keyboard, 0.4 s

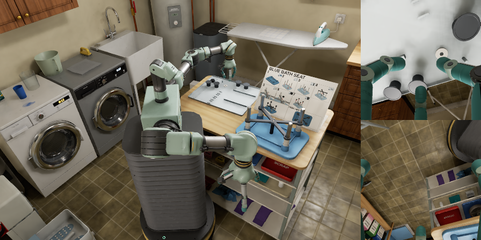R 151 840 599, 0 100 0, 1 0 100, 142, tips 0 -82 147, 71 41 147, -71 41 147. L 271 1005 1704, 0 100 -1, -87 1 49, 50, tips 0 33 146, 28 -17 147, -29 -17 147. Base. Camera 1952, -6 63 78, 100 9 0

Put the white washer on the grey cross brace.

L> a10 f24 w30 q2
